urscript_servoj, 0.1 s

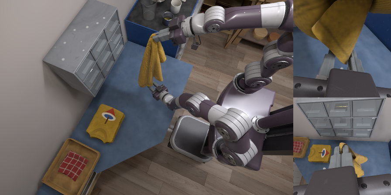R joints -14 8 -12 110 -2 18 2, 545 -71 1409, 80 19 -57, 24 -97 1, 5. L joints -26 43 71 51 0 -55 0, 553 -56 949, 84 -42 -35, -45 -90 0, 30. Torso joints 838. Base. Camera 396 359 1957, 14 -30 -94, -91 -42 0
servoj([-0.2458, 0.1327, -0.2039, 1.9250, -0.0359, 0.3210, 0.0278]) # right
rq_move(242) # right
servoj([-0.4619, 0.7445, 1.2478, 0.8964, 0.0009, -0.9662, -0.0016]) # left
rq_move(174) # left
set_torso([0.838])
set_base([0.000, 0.000, 0.0000])

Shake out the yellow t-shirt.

servoj([-0.2459, 0.1321, -0.2039, 1.9257, -0.0355, 0.3202, 0.0272]) # right
rq_move(237) # right
